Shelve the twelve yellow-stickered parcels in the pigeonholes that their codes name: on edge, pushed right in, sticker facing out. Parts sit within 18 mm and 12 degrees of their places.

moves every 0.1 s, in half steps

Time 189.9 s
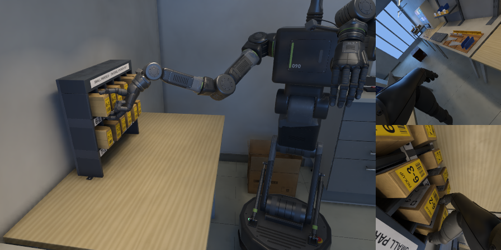C523 R419577484409500458500600501075t515503624i524593625m507593625r490543556l478542551e536573521 L596552414500600500544500590096t515512623i521394624m504394625r487393622l472396602e683528443

R494496503e495484495
Re499488492
hold
hold
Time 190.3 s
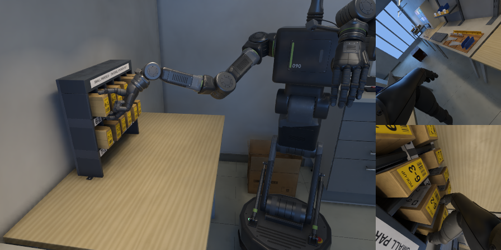C523 R419577484409500458500600501075t515503624i524593625m507593625r490543556l478542551e536571519 L597552414500600500544500590096t515512623i521394624m504394625r487393622l472396602e683528443

hold
R502498502t501516500i500490501m499490500
R502500502t501506500i500497500m500497500
Rt501500500i500501500m500501500
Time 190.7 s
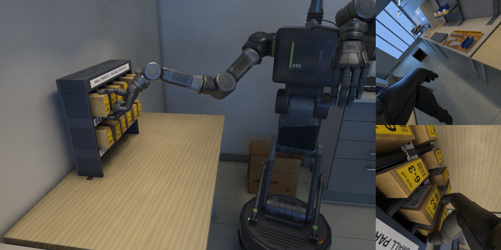C523 R419577485409500458500600501077t515502624i524594625m506594625r490543556l478542551e536571519 L597552414500600500544500590096t515512623i521394624m504394625r487393622l472396602e683528443

R504500501t500499500i500501500
R504500501t500499500i500502500m500501500
R506500501t500498500i500502500m500502500
R508498499t500494500i500505500m500505500r500499501l500499501
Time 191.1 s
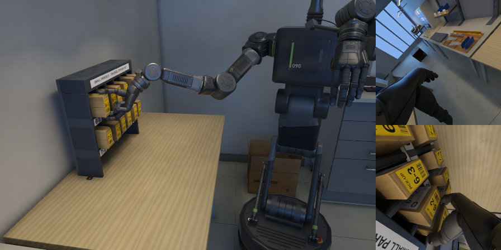C523 R419578485409500458500600501083t515499624i524597625m506596625r490543556l478542551e536572519 L596552414500600500544500590096t515512623i521394624m504394625r487393622l472396602e683528443

R514498498t500489499i500505500m500510500r500499504l500500503
R528496498t500489498i500504500m500509500l501498505
R544494498t500494499i500504499r500499507l500499503
R562492498i500504499l501498503
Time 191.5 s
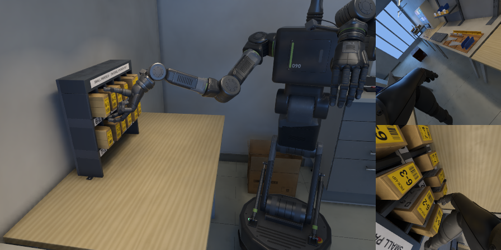C523 R425577484409500458500600501096t515487623i524603625m506606625r490541563l478540556e540574518 L596552414500600500544500590096t515512623i521394624m504394625r487393622l472396602e683528443

R576492498r500499504l501499503
R587494499i500502500l501499503
R589496500r500500501e569538485
R591496502l500500501e563548502
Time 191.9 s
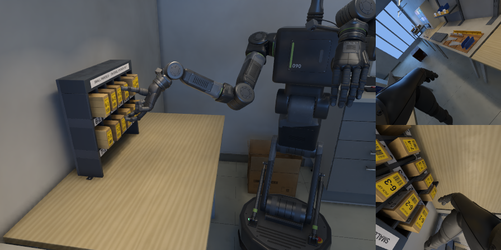C523 R443577484409500458500600501096t515487623i524606624m506606625r490540566l479539559e554582513 L597552414500600500544500590096t515512623i521394624m504394625r487393622l472396602e683528443

R589496500e553554517
R575498500l500500501e538548525
R554498499e521536525
R532498500e507524521
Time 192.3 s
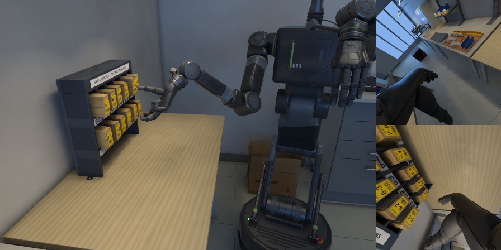C523 R456577484409500458500600501096t515487623i524606624m506606625r490540566l479539560e563592518 L597552414500600500544500590096t515512623i521394624m504394625r487393622l472396602e683527443

R514498500e498514514
R504498501e495506507
Re496502503
hold
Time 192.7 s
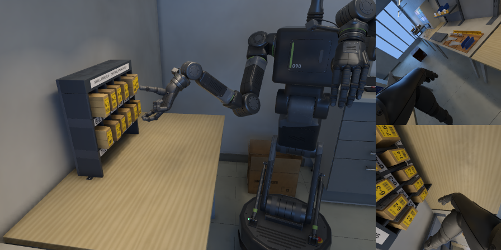C523 R457577484409500458500600501096t515487623i524606624m506606625r490540566l479539560e563594520 L597552414500600500544500590096t515512623i521394624m504394625r487393622l472396602e683528443

hold
hold
hold
hold
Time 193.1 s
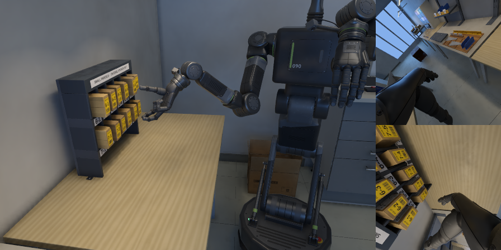C523 R457577484409500458500600501096t515487623i524606624m506606625r490540566l479539560e563594520 L597552414500600500544500590096t515512623i521394624m504394625r487393622l472396602e683528443

hold
hold
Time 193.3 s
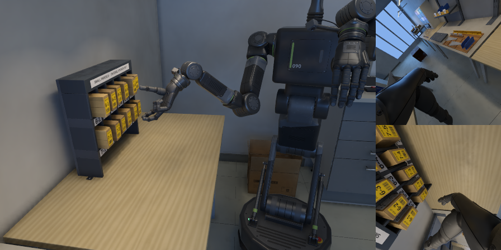C523 R457577484409500458500600501096t515487623i524606624m506606625r490540566l479539560e563594520 L597552414500600500544500590096t515512623i521394624m504394625r487393622l472396602e683528443

hold
hold
hold
hold
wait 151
done
